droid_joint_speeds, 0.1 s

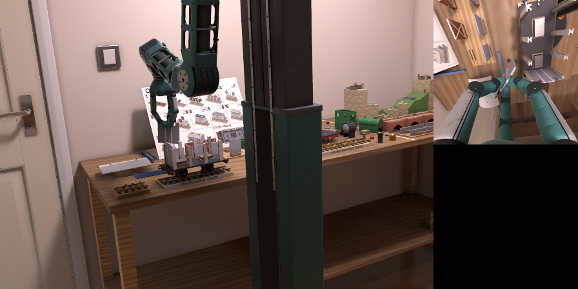R joints 82 3 110 -29 -84 -136, 80 -360 177, 0 0 -100, 65 76 0, 3, tips 0 -10 154, 8 5 153, -9 5 153. Torso joints 843. Base. Camera 530 999 436, -40 -88 -24, -90 43 -7

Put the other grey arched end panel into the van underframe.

[0.27, -0.23, 0.73, -0.20, -0.57, 0.23, 1.00, 0.000, 0.000, 0.000, 0.000, 0.000, 0.000, 0.000, 0.000, 0.000, 0.000, 0.000, 0.000, 0.00]
